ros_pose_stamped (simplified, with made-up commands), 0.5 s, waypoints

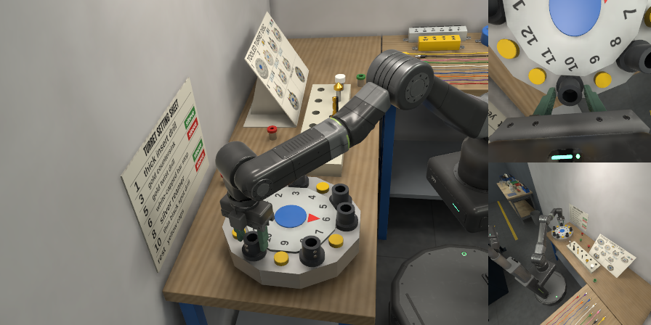R 750 175 113, 0 0 -100, -72 70 0, 53. Base. Camera 781 919 895, -5 -80 -60, -98 16 -13
pose: {position: {x: 0.7497, y: 0.1755, z: 0.1128}, orientation: {x: 0.389, y: -0.921, z: 0.001, w: 0.003}}
gripper: {position: 0.0532}
base: {forward: 0.0000, left: 0.0000, turn_left: 0.000}

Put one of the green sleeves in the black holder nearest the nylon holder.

pose: {position: {x: 0.7436, y: 0.1514, z: 0.1486}, orientation: {x: 0.389, y: -0.921, z: 0.001, w: 0.003}}
base: {forward: -0.0002, left: -0.0002, turn_left: 0.000}
